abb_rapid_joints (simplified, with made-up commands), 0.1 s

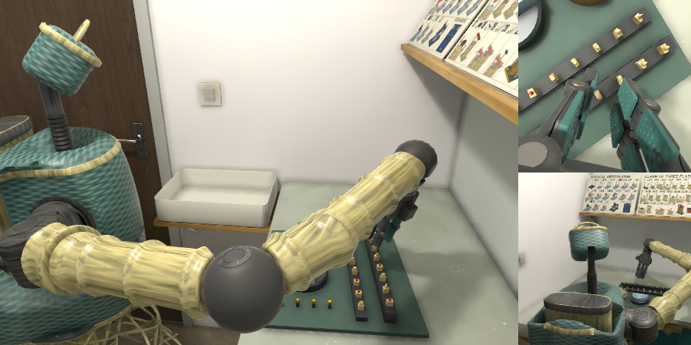R joints 103 32 87 79 -63 -91 -75, 832 -87 118, -16 25 -95, 84 54 0, 25. Torso joints 493. Base. Camera 555 -885 646, -2 91 -40, 100 0 -4
MoveAbsJ [102.7,32.4,86.5,79.4,-63.1,-90.7,-74.7], v10, fine, tool0;
g_MoveTo 25.0;
Set_torso [492.6];
Set_base [0.0,0.0,0.0];

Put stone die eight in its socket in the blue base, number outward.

MoveAbsJ [102.6,38.3,86.6,83.2,-61.7,-85.2,-61.6], v300, fine, tool0;
g_MoveTo 24.9;
Set_base [-0.1,0.0,0.0];
